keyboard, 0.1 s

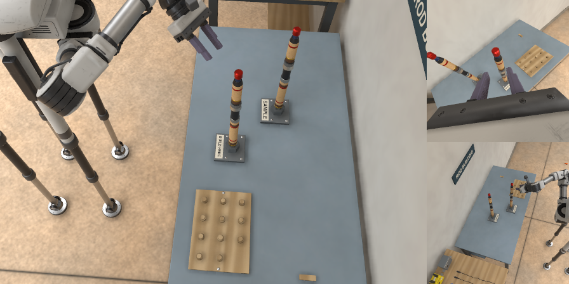R -2 812 744, 61 67 -43, -58 1 -81, 38. Base. Camera 1267, 0 87 49, 100 0 0

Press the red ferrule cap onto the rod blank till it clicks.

> a6 r2 w5
